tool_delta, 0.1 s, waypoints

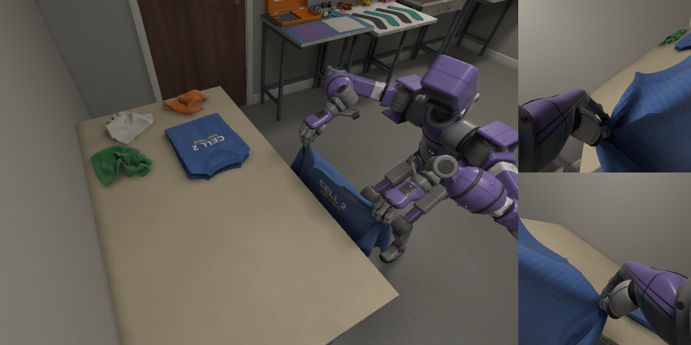R 203 759 877, -27 95 -16, -83 -31 -46, 0, tips 16 47 121, 19 58 126, 3 54 124, -13 50 122. L 390 759 538, -28 95 -15, 83 31 46, 0, tips 16 -47 121, 24 -58 126, 4 -54 124, -13 -49 121. Base. Camera 1697, 1 73 69, 100 -2 0

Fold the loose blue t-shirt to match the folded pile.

R500500500501500500500t504528483i501475489m501490495r500501500 L500500500498500500500t504472483i495525488m501509495r500500500 B523500500
